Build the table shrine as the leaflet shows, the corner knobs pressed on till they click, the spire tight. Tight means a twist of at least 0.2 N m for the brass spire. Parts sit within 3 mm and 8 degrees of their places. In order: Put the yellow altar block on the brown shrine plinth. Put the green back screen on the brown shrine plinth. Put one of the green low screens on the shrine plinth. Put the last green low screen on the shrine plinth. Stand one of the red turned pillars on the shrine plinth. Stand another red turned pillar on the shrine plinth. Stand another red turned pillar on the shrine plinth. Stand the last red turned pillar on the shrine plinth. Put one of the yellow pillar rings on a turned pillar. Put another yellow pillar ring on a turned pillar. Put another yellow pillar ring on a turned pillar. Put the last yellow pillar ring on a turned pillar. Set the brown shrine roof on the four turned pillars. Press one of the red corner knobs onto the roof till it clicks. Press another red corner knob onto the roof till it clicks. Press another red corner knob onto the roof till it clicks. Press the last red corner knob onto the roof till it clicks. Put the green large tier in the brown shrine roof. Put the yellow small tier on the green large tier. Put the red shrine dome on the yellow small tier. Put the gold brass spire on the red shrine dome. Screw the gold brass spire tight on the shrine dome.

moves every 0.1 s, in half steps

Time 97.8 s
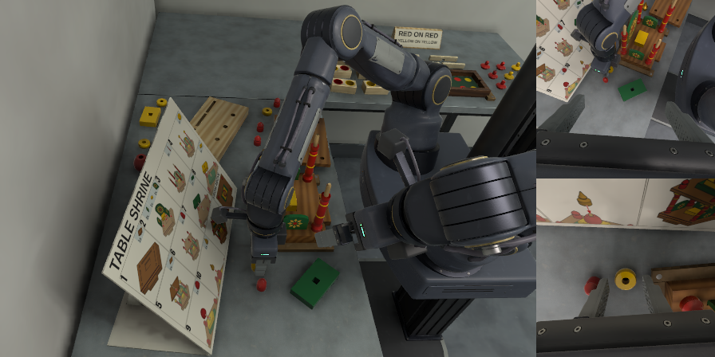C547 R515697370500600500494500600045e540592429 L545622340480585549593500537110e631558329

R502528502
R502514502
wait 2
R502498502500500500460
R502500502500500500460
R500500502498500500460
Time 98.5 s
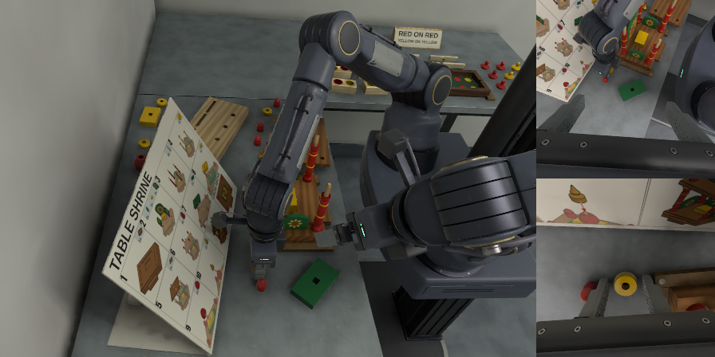C547 R515700370500600500494500600043e539594428 L545622340480585549593500537110e631558329

R500498502498500500460
R500498502500500500469
R502498502
hold
hold
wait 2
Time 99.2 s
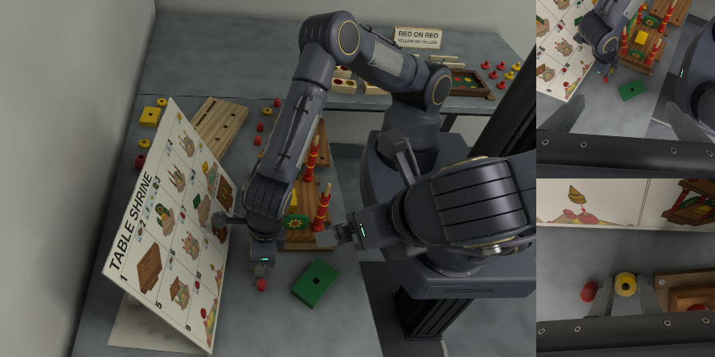C547 R515700370500600500494500600030e539594428 L545622340480585549593500537110e631558329

R502480502
R502460502
R502434502
R500416502
R500400502
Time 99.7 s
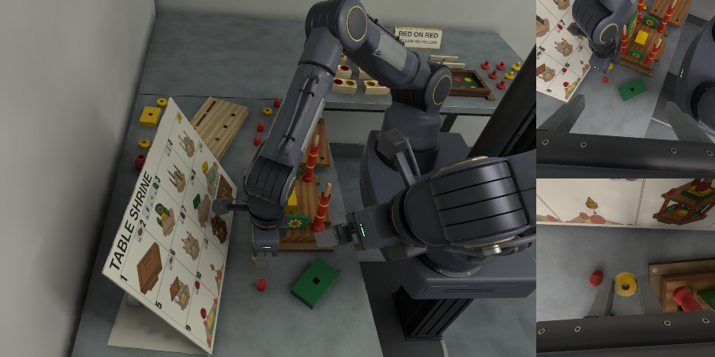C547 R515690370500600500494500600030e542587431 L545622340480585549593500537110e631558329

R503394504
R503390505e522458528
R505390513e523460532
R510400531e527458541
R516408548
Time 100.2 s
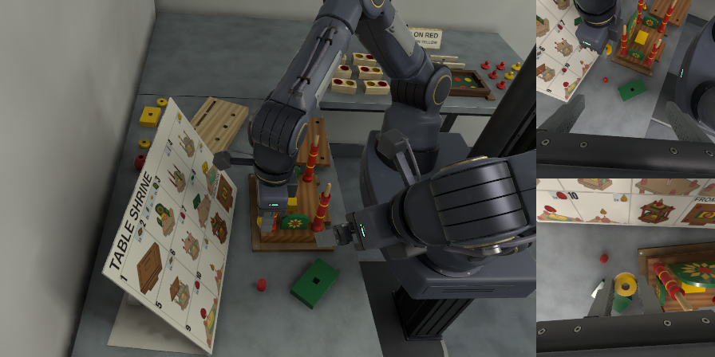C547 R516660373500600500494500600030e549576440 L545622340480585549593500537110e631558329

R522422567
R524442575
R520474567
R517500552
R511520532
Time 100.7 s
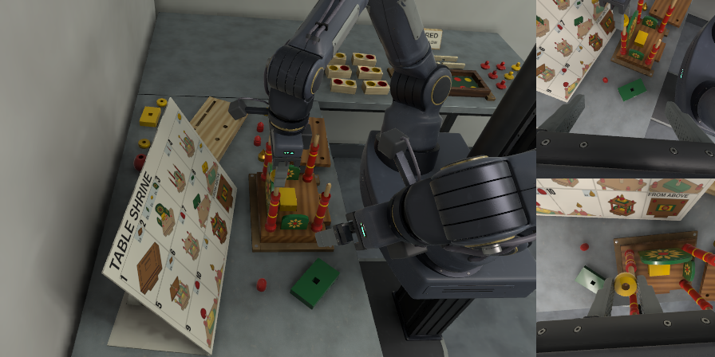C547 R520648390500600500494500600030e557566455 L545622340480585549593500537110e631558329

R504526511
R500518502
R502506502
hold
hold
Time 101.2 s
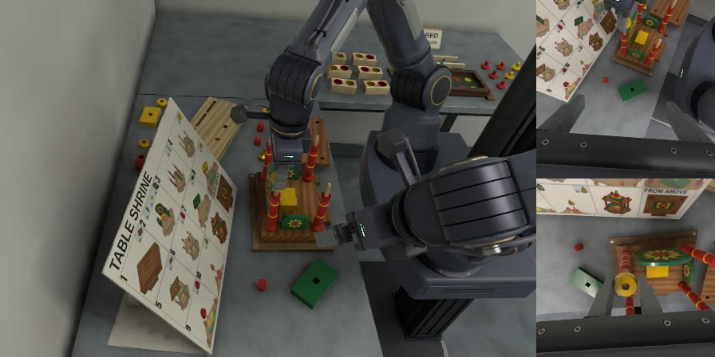C547 R521652391500600500494500600030e556566455 L545622340480585549593500537110e631558329

R500502500
R500504500
R500508502
R500510502
R500512502
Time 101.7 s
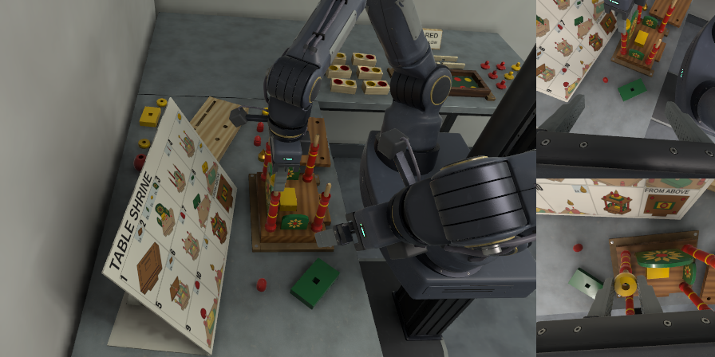C547 R521654391500600500494500600030e556567455 L545622340480585549593500537110e631558329

R502514502
R502524502
R502536502
R502534502
R503524504
